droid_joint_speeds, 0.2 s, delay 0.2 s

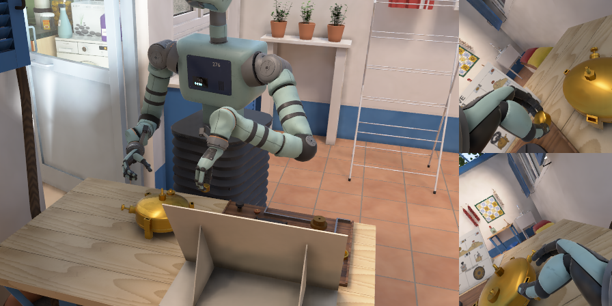R joints 2 17 -24 114 33 -35 83, 442 -46 120, 26 92 -30, 95 -30 -9, 45, tips 13 11 105, 18 68 105, 4 68 105. L joints 30 42 -23 120 65 -113 84, 476 222 161, -2 -1 -100, -100 -5 2, 20, tips 13 -22 104, 20 -54 105, 6 -55 105. Torso joints 269. Base. Camera 1545 878 805, -81 -44 -39, -48 87 3

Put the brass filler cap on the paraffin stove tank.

[-0.04, -0.20, 0.03, -0.21, -0.28, 0.21, -0.14, 0.45, 0.000, 0.000, 0.000, 0.000, 0.000, 0.000, 0.000, 0.000, 0.000, 0.19, -0.57, -0.46, -0.08, -0.27, -0.56, 0.72, 0.93, 0.000, 0.000, 0.000, 0.000, 0.000, 0.000, 0.000, 0.000, 0.000, 0.000, 0.000, 0.000, 0.00]
